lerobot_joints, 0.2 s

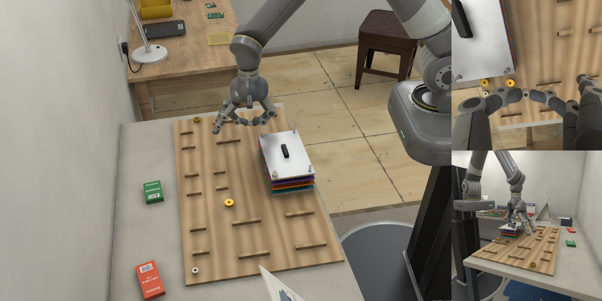R joints 10 30 -3 110 -10 45 -22, 563 -108 108, 2 0 -100, 100 -5 2, 11, tips 0 -20 157, 30 103 172, 0 14 160, -30 100 175. Torso joints 813. Base. Camera 560 1025 966, 6 -76 -65, -100 -2 -7
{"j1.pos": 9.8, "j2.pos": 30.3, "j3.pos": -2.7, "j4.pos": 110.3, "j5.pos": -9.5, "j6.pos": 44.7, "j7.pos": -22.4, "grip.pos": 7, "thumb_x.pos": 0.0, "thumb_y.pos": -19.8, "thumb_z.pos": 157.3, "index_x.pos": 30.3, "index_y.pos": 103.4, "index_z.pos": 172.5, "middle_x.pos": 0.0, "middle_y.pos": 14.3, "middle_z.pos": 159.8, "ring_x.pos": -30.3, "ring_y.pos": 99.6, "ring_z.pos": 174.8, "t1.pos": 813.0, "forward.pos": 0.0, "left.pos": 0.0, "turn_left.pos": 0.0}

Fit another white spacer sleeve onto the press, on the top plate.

{"j1.pos": 7.5, "j2.pos": 26.0, "j3.pos": -2.8, "j4.pos": 114.1, "j5.pos": -10.2, "j6.pos": 45.9, "j7.pos": -20.3, "grip.pos": 0, "thumb_x.pos": 0.0, "thumb_y.pos": -17.4, "thumb_z.pos": 156.0, "index_x.pos": 30.3, "index_y.pos": 99.1, "index_z.pos": 174.9, "middle_x.pos": 0.0, "middle_y.pos": 9.1, "middle_z.pos": 157.6, "ring_x.pos": -30.3, "ring_y.pos": 99.5, "ring_z.pos": 174.9, "t1.pos": 812.9, "forward.pos": -0.1, "left.pos": 0.0, "turn_left.pos": 0.0}
